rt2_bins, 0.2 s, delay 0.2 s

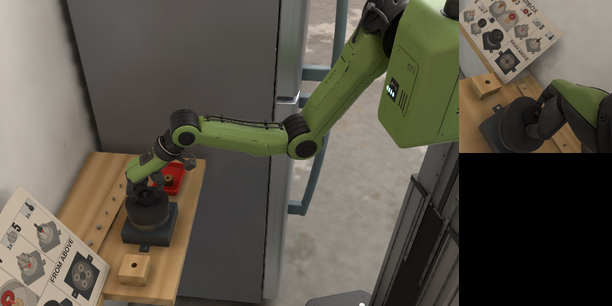R 622 -186 118, 3 -8 -100, 100 4 3, 19, tips 14 22 124, 16 70 125, 6 44 69, -10 40 62. Camera 570 655 951, -14 -75 -65, -98 19 -1

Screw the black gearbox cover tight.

0 128 127 128 146 125 103 243 129 128 128 128 128 128 128 128 127 128 129 127
